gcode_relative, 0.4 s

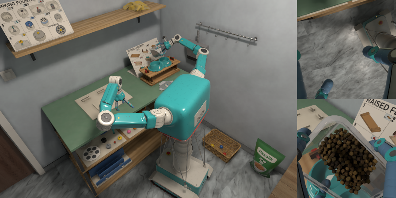R 557 -519 275, 70 55 -46, 17 -76 -63, 126, tips 0 -71 122, 47 0 123, 0 74 121, -47 0 123. L 367 266 238, 0 -1 -100, 27 -96 1, 66, tips 0 40 120, 95 0 110, 0 -40 120, -95 0 110. Base. Camera -463 985 1167, 48 -60 -64, -82 -57 -7

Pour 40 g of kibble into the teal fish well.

T1 G91 G1 X-5.9 Y-4.2 Z-12.5 A4.0 B-5.5 C0.3 S116.1
T2 G91 G1 X0.0 Y0.0 Z0.0 A0.0 B0.0 C0.0 S66.1
